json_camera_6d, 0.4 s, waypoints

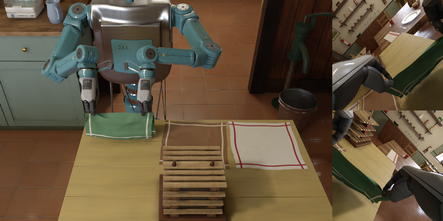R -282 6 1319, 0 78 62, -1 62 -78, 0, tips 14 40 123, 17 52 124, 7 45 63. L -86 8 1318, 0 78 62, 0 -62 78, 0, tips 15 -39 123, 17 -53 124, 7 -45 63. Base. Camera 1779, 0 -78 -62
{"right": {"position": [-0.282, 0.006, 1.319], "rotation": [1.000, 0.006, -0.005, -0.008, 0.622, -0.783], "gripper": 0.000, "thumb": [0.014, 0.040, 0.123], "index": [0.017, 0.052, 0.124], "middle": [0.007, 0.045, 0.063]}, "left": {"position": [-0.086, 0.008, 1.318], "rotation": [-1.000, -0.001, 0.002, 0.002, -0.624, 0.781], "gripper": 0.000, "thumb": [0.015, -0.039, 0.123], "index": [0.017, -0.053, 0.124], "middle": [0.007, -0.045, 0.063]}, "base": [0.000, 0.000, 0.000]}

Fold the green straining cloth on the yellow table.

{"right": {"position": [-0.283, -0.013, 1.344], "rotation": [1.000, 0.007, -0.005, -0.008, 0.625, -0.781], "gripper": 0.000, "thumb": [0.017, 0.055, 0.117], "index": [0.019, 0.040, 0.119], "middle": [0.007, 0.045, 0.063]}, "left": {"position": [-0.086, -0.011, 1.343], "rotation": [-1.000, -0.003, 0.003, 0.004, -0.624, 0.781], "gripper": 0.000, "thumb": [0.019, -0.065, 0.111], "index": [0.021, -0.030, 0.112], "middle": [0.007, -0.044, 0.063]}, "base": [0.000, 0.000, 0.000]}
